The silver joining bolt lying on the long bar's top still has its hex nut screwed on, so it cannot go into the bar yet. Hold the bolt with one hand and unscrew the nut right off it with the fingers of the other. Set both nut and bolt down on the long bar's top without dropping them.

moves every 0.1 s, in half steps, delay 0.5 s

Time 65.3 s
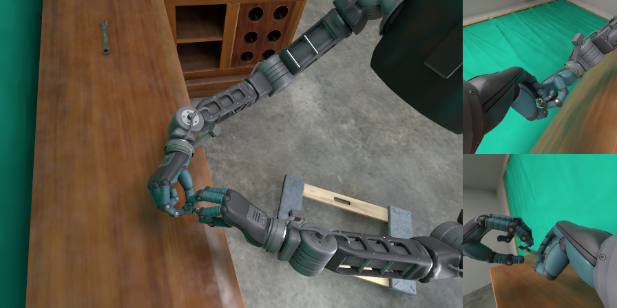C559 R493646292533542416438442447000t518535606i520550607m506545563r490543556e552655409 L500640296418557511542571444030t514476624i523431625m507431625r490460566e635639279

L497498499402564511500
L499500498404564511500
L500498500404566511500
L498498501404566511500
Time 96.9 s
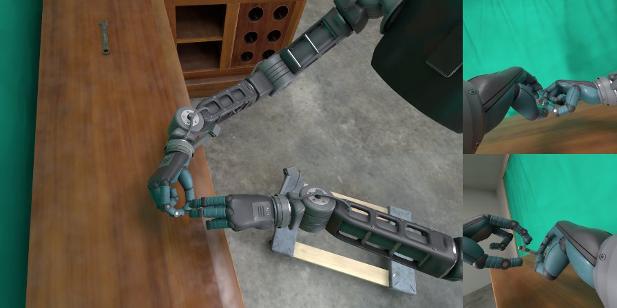C559 R493646291533542416438442447000t518535606i520550607m506545563r490543556e553654408 L501639297419557512558580515030t515475624i524431625m506431626r490460566e640619265

L501500497439542508500
L499498496419556511500
L497496497406564512500
Ri505480480 L497496499404566513500
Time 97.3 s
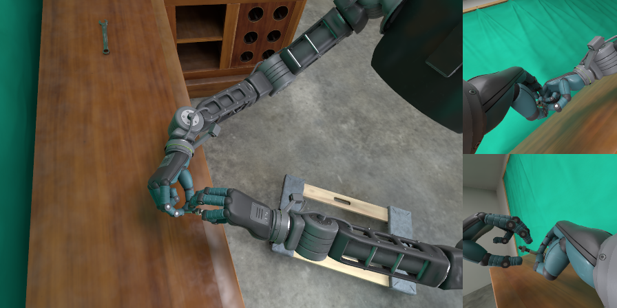C559 R493646291533542416438442447000t518535606i520550607m506545563r490543556e553654408 L501639297419557512554581478030t515475624i524431625m506431626r490460566e642633270

L499498498402568511500
L499500498402568511500
L497498499404566511500
L497498499404566511500
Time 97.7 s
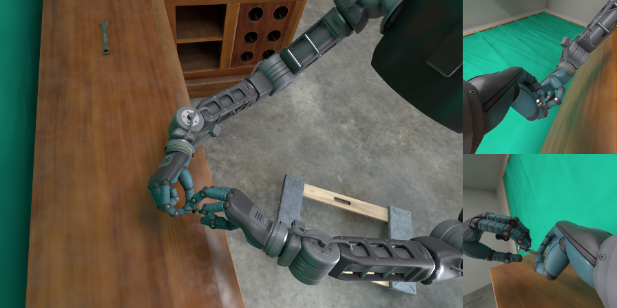C559 R493646292533542416438442447000t518535606i520550607m506545563r490543556e553654408 L501640296418556512536566434030t515475624i524431625m506431626r490460566e636638278

L499496498404566511500
L499498498402566513500
L500498500402564513500
L500500500404564513500
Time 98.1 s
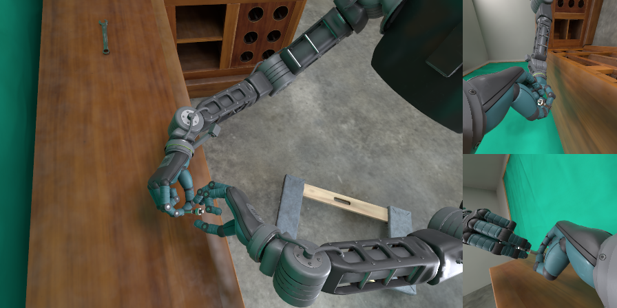C559 R493646291533542415438442447000t518535606i520550607m506545563r490543556e553654408 L501639295418556512485499401030t515475624i524431625m506431626r490460566e620615281

L498498501404564511500
L498500501404564513500
L499498503404566513500
L503502501404566513500
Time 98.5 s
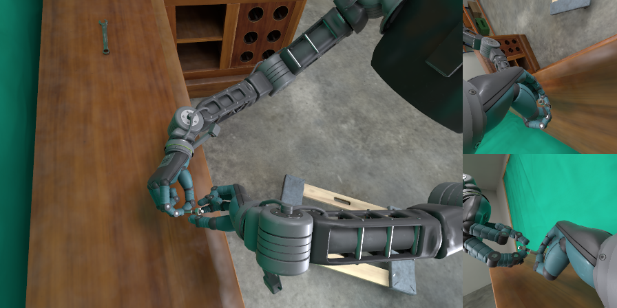C559 R493646291533542416438442447000t518535606i520550607m506545563r490543556e553654408 L501639295418556513449438440030t515475624i524431625m506431626r490460566e614602287

L501500504404564513500e520488473
L501502504411560512500
L500502504443540509500
L501500502478516504500
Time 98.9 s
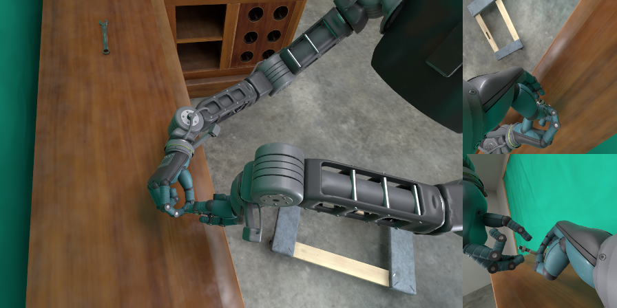C559 R493646292533542416438442447000t518535606i520550607m506545563r490543556e553654408 L500639294418556512446418517030t515475624i524431625m506431626r490460566e615597284

hold
hold
L499500498502498499500t500495500i500506500m500507500
L499502498504498499500t500489500i500512500m500512500
